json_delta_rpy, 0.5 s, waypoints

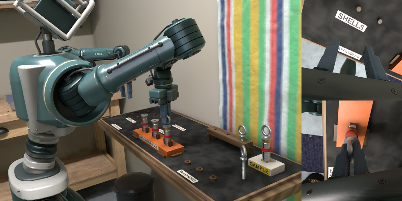R 373 -121 133, 0 -1 -100, 93 36 0, 8. L 405 297 144, 1 0 -100, 25 -97 0, 42. Base. Camera -151 -1025 484, 44 86 -25, 88 -48 -8

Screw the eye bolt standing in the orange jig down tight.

{"right": {"position": {"x": 0.0, "y": 0.9, "z": 0.0}, "rotation": {"roll": 0.7, "pitch": 0.0, "yaw": -26.0}, "grip": 0.06}, "left": {"position": {"x": -0.2, "y": 0.1, "z": -0.3}}, "base": {"forward": -0.2, "left": 0.2, "turn_left": 0.0}}
